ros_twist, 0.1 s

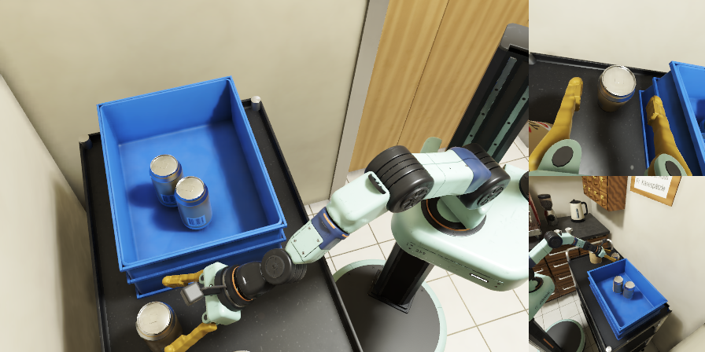R 466 -348 970, 48 -65 -59, -80 -60 0, 100. Camera 624 -89 1754, -50 -27 -82, -47 88 -1

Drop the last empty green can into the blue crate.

twist: {linear: {x: 0.050, y: -0.069, z: -0.088}, angular: {x: 0.02, y: 0.02, z: -0.01}}
gripper: {position: 0.100}
